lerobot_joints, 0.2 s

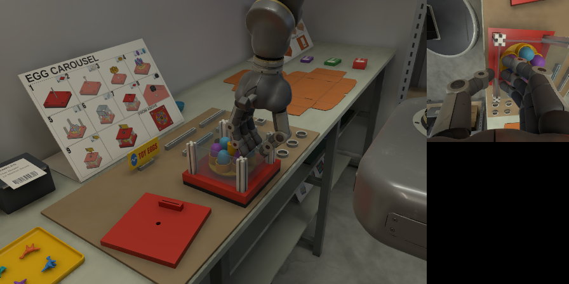R joints 39 23 24 137 -31 20 1, 430 -102 922, 10 0 -99, 99 2 10, 11, tips 0 -18 176, 30 16 178, 0 16 178, -30 16 178. Torso joints 820. Base. Camera 87 510 1314, 53 -70 -48, -81 -59 -4
{"j1.pos": 38.6, "j2.pos": 23.5, "j3.pos": 23.5, "j4.pos": 137.4, "j5.pos": -30.7, "j6.pos": 19.7, "j7.pos": 1.3, "grip.pos": 7, "thumb_x.pos": 0.0, "thumb_y.pos": -18.4, "thumb_z.pos": 176.0, "index_x.pos": 30.3, "index_y.pos": 16.0, "index_z.pos": 178.2, "middle_x.pos": 0.0, "middle_y.pos": 15.7, "middle_z.pos": 177.9, "ring_x.pos": -30.3, "ring_y.pos": 15.6, "ring_z.pos": 178.0, "t1.pos": 819.7, "forward.pos": 0.0, "left.pos": 0.0, "turn_left.pos": 0.0}

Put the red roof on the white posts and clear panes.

{"j1.pos": 38.8, "j2.pos": 23.3, "j3.pos": 23.7, "j4.pos": 137.4, "j5.pos": -30.6, "j6.pos": 19.9, "j7.pos": 1.1, "grip.pos": 8, "thumb_x.pos": 0.0, "thumb_y.pos": -18.3, "thumb_z.pos": 176.0, "index_x.pos": 30.3, "index_y.pos": 15.8, "index_z.pos": 178.2, "middle_x.pos": 0.0, "middle_y.pos": 16.1, "middle_z.pos": 177.9, "ring_x.pos": -30.3, "ring_y.pos": 15.7, "ring_z.pos": 178.1, "t1.pos": 819.7, "forward.pos": 0.0, "left.pos": 0.0, "turn_left.pos": 0.0}
